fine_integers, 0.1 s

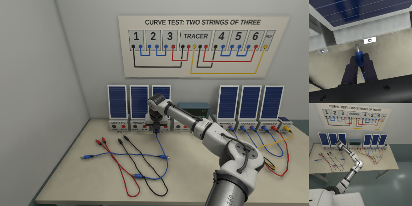R 847 -10 47, 26 0 -97, -1 -100 -1, 14. Base. Head 0 30. Camera 261 0 563, 87 0 -50, 0 -100 0
84701,-981,4673,-31100,168,-4056,1378,0,0,0,-1,5225

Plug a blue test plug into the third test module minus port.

85200,-980,4672,-31096,160,-4078,0,5,4,0,17,5238
